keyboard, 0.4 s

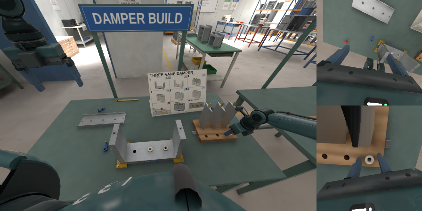R 421 531 353, -9 96 25, 94 0 34, 46. L -338 191 319, 0 100 0, 97 0 25, 110. Base. Head 11 42. Camera 574, 0 67 74, 100 0 0

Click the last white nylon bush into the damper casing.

R> x39
